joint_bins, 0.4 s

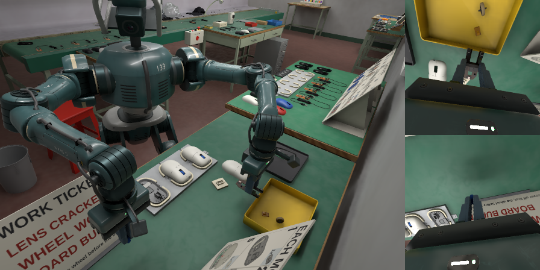R joints 102 23 -103 56 104 -91 8, 599 -194 105, -2 -1 -100, 41 -91 0, 6. L joints 102 25 -104 65 -76 87 -118, 582 175 86, 0 0 -100, 41 -91 0, 29. Torso joints 257. Base. Camera 931 -212 601, -71 41 -57, 46 89 7

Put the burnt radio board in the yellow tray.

128 128 128 128 128 128 128 14 118 122 130 58 126 136 66 43 128 128 128 128
